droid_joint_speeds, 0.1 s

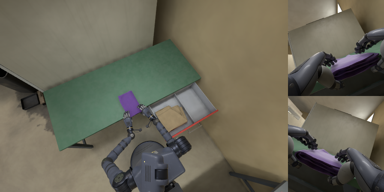R joints -10 5 -4 98 -68 12 86, 543 -147 829, 73 35 -58, 62 -1 78, 66, tips 15 6 124, 21 89 126, 4 86 125, -12 86 121, -27 88 109. L joints 31 21 -82 88 -66 -55 122, 547 -33 829, 73 -37 -58, -62 0 -78, 67, tips 15 -4 125, 21 -88 126, 4 -86 126, -13 -86 122, -27 -88 109. Torso joints 721. Base. Camera 180 26 2183, 32 -20 -92, -50 -87 1

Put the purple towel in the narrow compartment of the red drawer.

[-0.02, 0.03, -0.03, 0.05, 0.00, -0.04, 0.03, 0.39, 0.000, 0.010, 0.000, 0.000, -0.014, 0.000, 0.000, -0.016, 0.000, 0.000, -0.015, 0.000, 0.000, 0.000, 0.000, -0.01, 0.01, 0.01, 0.05, 0.02, -0.01, -0.04, 0.36, 0.000, 0.000, 0.000, 0.000, 0.009, 0.000, 0.000, 0.000, 0.000, 0.000, 0.016, 0.000, 0.001, 0.013, 0.002, 0.000, 0.000, 0.000, 0.00]
